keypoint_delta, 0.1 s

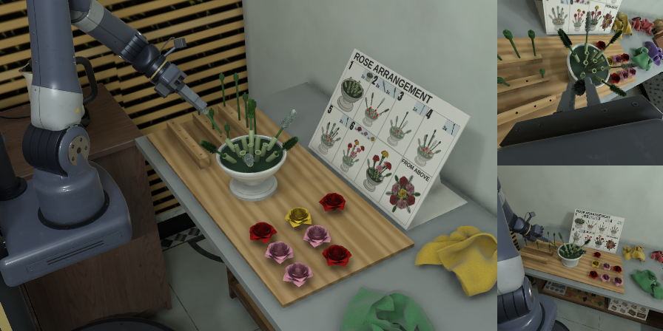R -171 801 1384, 71 68 -22, 30 -56 -78, 21. Base. Camera 1841, -4 58 81, 100 6 0

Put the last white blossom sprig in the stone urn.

R503506499507488483495511515 B500500500
